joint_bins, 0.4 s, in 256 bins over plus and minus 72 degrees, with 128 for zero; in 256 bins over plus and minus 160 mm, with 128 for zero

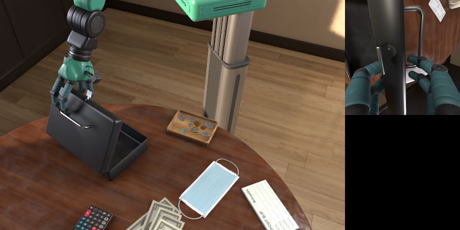R joints -30 56 100 -4 -3 5, 589 311 173, 39 23 -89, 77 45 45, 25, tips 18 -23 147, 18 18 146, -18 20 146, -18 -20 146. Torso joints 931. Camera 556 1055 821, -25 -67 -70, -94 35 0

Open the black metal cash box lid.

128 128 116 128 140 128 5 128 136 126 128 116 125 128 118 125 128 138 125 128
